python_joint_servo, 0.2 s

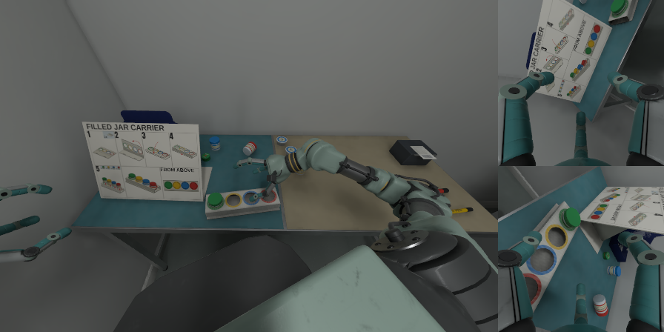R joints 20 61 -24 129 97 -60 60, 438 -185 135, 42 71 -56, 89 -20 41, 125, tips 0 -72 147, 60 35 147, -60 34 147. L joints 57 94 -51 137 102 -44 78, 418 285 266, 62 -53 -57, -78 -48 -41, 90, tips 0 53 147, 46 -27 146, -46 -27 147. Torso joints 348. Base. Head -24 46. Camera 97 -32 584, 63 -28 -72, -41 -91 0
right.servo_j([0.345, 1.067, -0.412, 2.246, 1.699, -1.045, 1.044])
right.gripper.move(0.125)
right.move_thumb(0.000, -0.072, 0.147)
right.move_index(0.060, 0.035, 0.147)
right.move_middle(-0.060, 0.034, 0.147)
left.servo_j([0.988, 1.641, -0.887, 2.398, 1.774, -0.760, 1.359])
left.gripper.move(0.090)
left.move_thumb(0.000, 0.053, 0.147)
left.move_index(0.046, -0.027, 0.146)
left.move_middle(-0.046, -0.027, 0.147)
torso.move(0.348)
base.move(0.000, 0.000, 0.000)
head.move(-0.420, 0.801)

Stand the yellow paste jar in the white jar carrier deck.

right.gripper.move(0.142)
right.move_thumb(0.000, -0.081, 0.147)
right.move_index(0.069, 0.040, 0.147)
right.move_middle(-0.069, 0.040, 0.147)
left.move_middle(-0.045, -0.027, 0.147)
